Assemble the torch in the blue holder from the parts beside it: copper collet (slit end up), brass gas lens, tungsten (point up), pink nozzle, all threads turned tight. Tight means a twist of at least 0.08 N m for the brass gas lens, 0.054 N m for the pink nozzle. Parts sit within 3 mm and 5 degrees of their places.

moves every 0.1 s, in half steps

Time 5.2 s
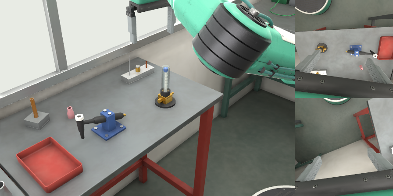C534 R581600571500600499416500446110e673557585 L497587455500600500416500446110e529553370

R504498498 L504498498
hold
L501500497502498499500
L496506495504498498500
L491512495505496496500
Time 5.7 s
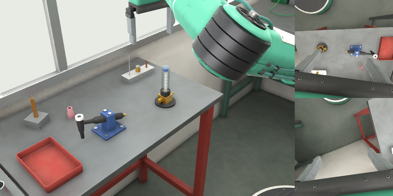C534 R581600570500600499416500446110e673557585 L496588455501600502416502446110e529554370

L489518494505494496500e488528497
L484524494506492493500e484540494
L482530494509492492500e482546494
L480536498511492489500e479554496
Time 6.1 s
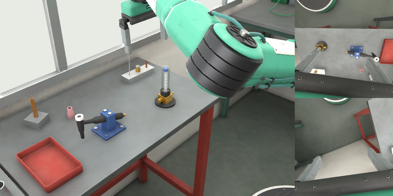C534 R581600570500600499416500446110e673557585 L492593454506600507419509441110e527562368

L479542502511490489500e476560499
L481548510508490488500e471564508
L482552519508492488500e469568513
L484556529510494487500e465574521
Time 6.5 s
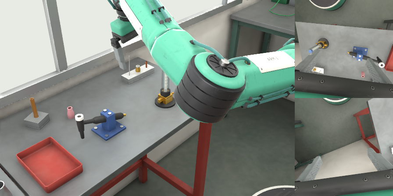C534 R581600570500600499416500446110e673557585 L488602456514598514424520437110e521575369

L485556541510496487500e461576532
L490556552505498487500e458572544
L496554562503500488500e458564555
L500550572502502490500e458560561
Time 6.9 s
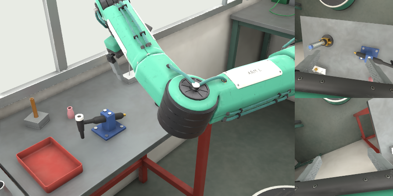C534 R581601570500600499416500446110e673557585 L485617468525595520429532437110e513590377

Re496502500 L504544581501504493500e460550569
L509536587500506496500e459536578
L513528599499508498500e459528589
L518520599496508502500e465516591
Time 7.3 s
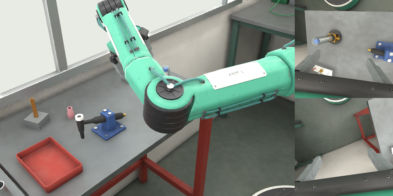C534 R581600570500600499416500446110e673557586 L485625484530594519428535440110e505599393

L520512594495508504500e469500591
R504498498 L521502591494508507500e474488592
L521494585493508509500e478478587
L518490579492506512500e484474585
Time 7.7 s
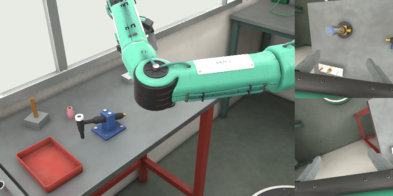C534 R581601571500600499416500446110e673558585 L489627505527595513423530443110e499596413

Re497498499 L517484571494506516500e490468578
L516480565494506516500e494460574
L513476555494504516500e498456568
L512474549494502518500e502458560
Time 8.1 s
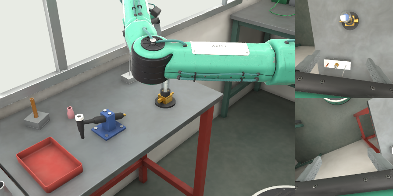C534 R581600571500600499416500446110e673557585 L492623522516599505418516445110e498588428

L509474542494502518500e505460552
L506474534495502515500e506462545
L505478526497502512500e506472534
L504482520498502510500e505476528
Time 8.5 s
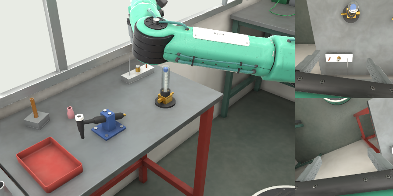C534 R581600571500600499416500446110e673557585 L493618530504600501416504446110e499580437

L504486514497500508500e506478524
L503488507499500507500
hold
hold
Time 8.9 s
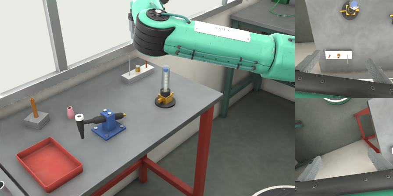C534 R581600571500600499416500446110e673557585 L493616532500600500415500447110e500577439

hold
hold
hold
L506496500
hold
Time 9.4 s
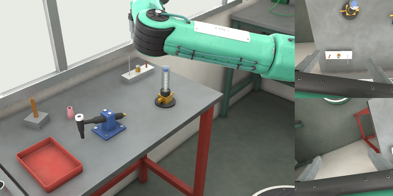C534 R581600571500600499416500446110e673557585 L494616532500600500415500447110e500577439

hold
L503498501500502500460
L501512517500512500460
L500532537500526500460
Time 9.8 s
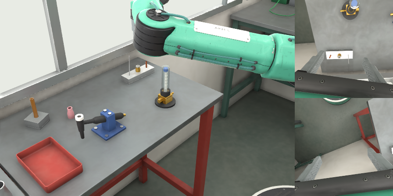C534 R581600570500600499416500446110e673557585 L493617533500600500414500450081e500577441

L500556561500552500460
L498570577500578500468
L498578581501594502500e514532585
L497580580503596501500e519530581
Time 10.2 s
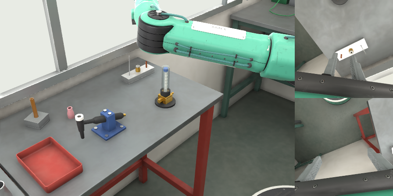C534 R581601571500600499416500446110e673557585 L493632549501600499400501500030e501583456

L497584575503592501500e522538584
L498588566503578501500e524546577
L500572541503548501500e517536551
L501552517501520502500
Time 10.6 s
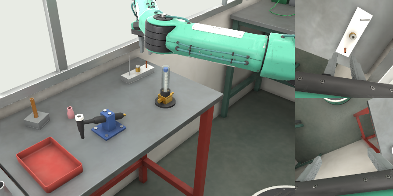C534 R581601571500600499416500446110e673557585 L492650563501600499415501553030e506591470

L501524502501506502500
hold
hold
hold
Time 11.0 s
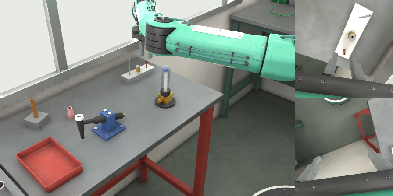C534 R581600570500600499416500446110e673557585 L492654563500600500417501555030e506592470

L503518501
L503538503
L503540501
L503528501
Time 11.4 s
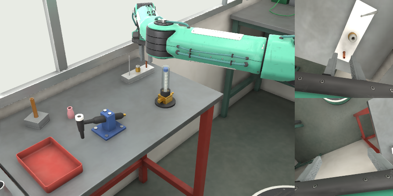C534 R581600571500600499416500446110e673557585 L492660564500600500417501555030e506595471

L504514498
hold
hold
hold
hold
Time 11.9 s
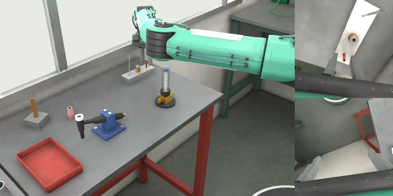C534 R581600570500600499416500446110e673557585 L492663564500600500417500555030e506597471

L502498499501500502470
hold
L504496498500500500500
hold
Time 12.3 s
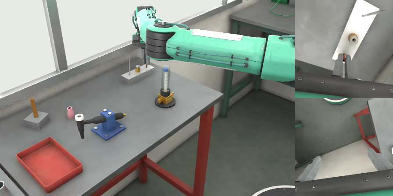C534 R581600571500600499416500446110e673557585 L492663564500600500417500555005e506597471

hold
hold
L503486501
L503468501
L503444497
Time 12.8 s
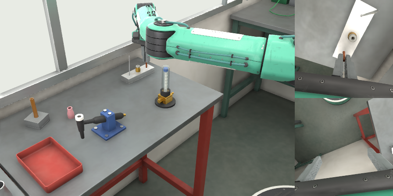C534 R581600571500600499416500446110e673557585 L492658564500600500417500555005e506595471

L501424493e500468500
L493414473e493460479
L478412442e483460451
L464432411e475478421
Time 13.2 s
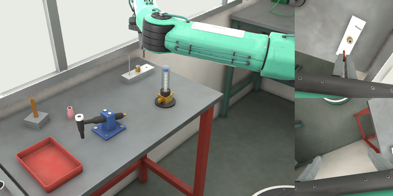C534 R581600571500600499416500446110e673557585 L488640555500600500417500555005e504587464

L456460391e474490407
L452482381e478498396
L453488379e483502399
L454488381e490502400
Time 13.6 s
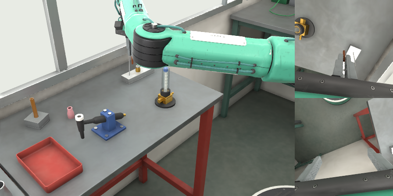C534 R581600570500600499416500446110e673557585 L477636529500600500417500555005e498586440

L454486381
L452486377
L450486378
L450488378
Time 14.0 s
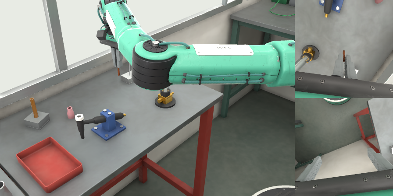C534 R581600570500600499416500446110e673557585 L465634502500600500417500555005e499588417

L454488381
L452486381
L451486379
L450488378
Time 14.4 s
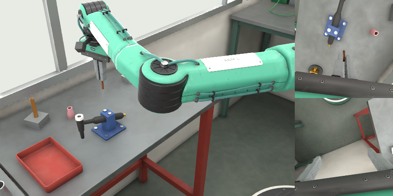C534 R581600570500600499416500446110e673557585 L454632475500600500417500555005e503590398

L454488381
L453490383
L454492385
L465502406
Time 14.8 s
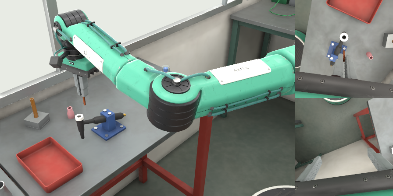C534 R581600570500600499416500446110e673557585 L444631450501600500416501555005e508593386

L479514439
L490514472
hold
L502500499
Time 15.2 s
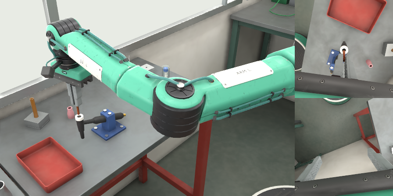C534 R581600571500600499416500446110e673557585 L441633445501600500417501555005e510594382

hold
hold
L504498498
L502504499
L503508501502500499500
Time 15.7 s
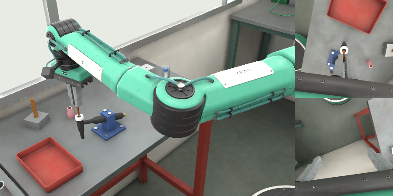C534 R581600570500600499416500446110e673557585 L441634444501600500416501555005e510594382

L503508501
L504508498
L504508498
L504508498
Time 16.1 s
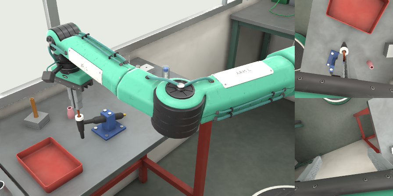C534 R581600570500600499416500446110e673557585 L441637445501600501417501555005e510594382

L504508498
L503508501
L503508501
L502508499
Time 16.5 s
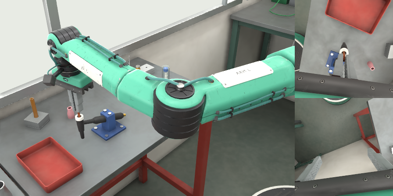C534 R581600570500600499416500446110e673557585 L441639445501600501417501555005e510594382

L504508498
L504508498
L502508499
L502508499
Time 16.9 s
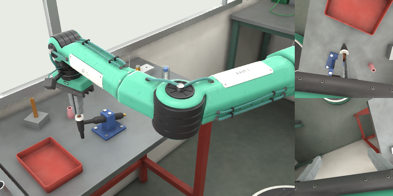C534 R581600570500600499416500446110e673557585 L441642445501600501417501555005e510594381

L504508500
L504504500
L504500498
hold
hold
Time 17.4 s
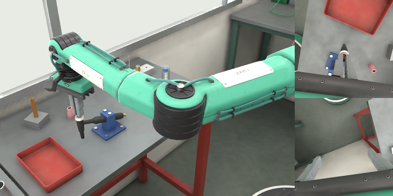C534 R581600571500600499416500446110e673557585 L441643445501600501417500555005e510594381

L502500499500500500535
hold
hold
hold
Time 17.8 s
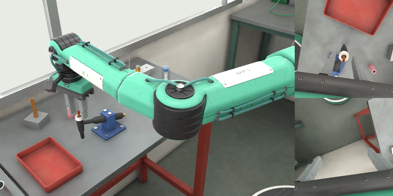C534 R581600570500600499416500446110e673557585 L441643445501600501417500555040e510595381

L504496500
hold
L504482500
L503458503
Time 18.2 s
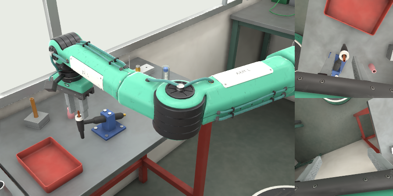C534 R581600570500600499416500446110e673557585 L441642445501600501416500555040e510594381

L512448529
L530456572500498500500
Re496502500 L543468606500496500500e473482555
L548484619
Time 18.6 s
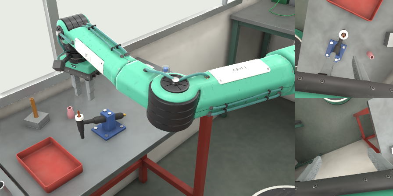C534 R581600570500600499416500446110e673557585 L446634459501600501416500554040e507592388

L548490623500496500500
L550496622500496500500
L550494622500496500500
L550494622500494500500e477482590
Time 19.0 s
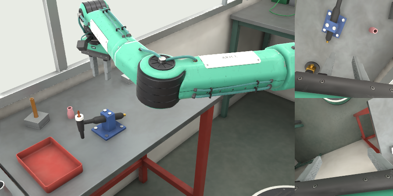C534 R581600570500600499416500446110e673557585 L457632486500600500414500551040e501589404

L550494622500494500500e481482595
L549494621500494500500e487484597
L550494622e492486603
L548494623500496500500e497486612
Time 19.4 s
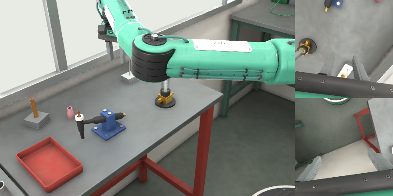C534 R581600571500600499416500446110e673557585 L467632514501600500412501548040e498585425

L548494623501494502500e503490616
L550494624503494501500e510494615
L548506619502496499500e516500615
L545528611500496500500e522506614
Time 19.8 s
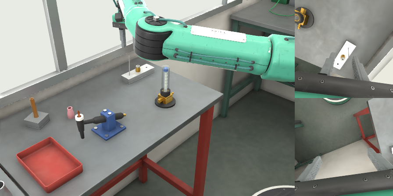C534 R581600571500600499416500446110e673557585 L477632541501600500410501544040e500584450

L536558589501496502500
L524590557
L511592526
L505572507500498500500
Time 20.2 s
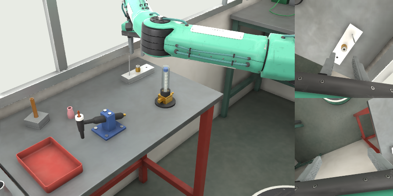C534 R581601571500600499416500446110e673557585 L482649555500600500409500543040e503591463

L504542500
L504516498
hold
hold
